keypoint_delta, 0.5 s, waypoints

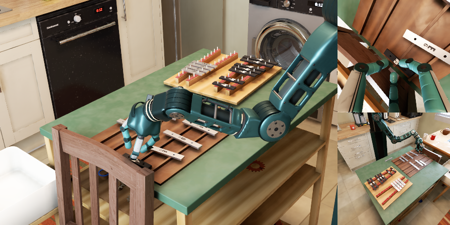R -130 738 1125, -32 92 20, 76 38 -53, 30, tips 0 -23 152, 20 12 153, -20 12 153. Base. Camera 802, -2 48 87, 100 5 0

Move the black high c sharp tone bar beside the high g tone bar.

R500525499499499503506501499t500500500i500500500m501500500 B500500500
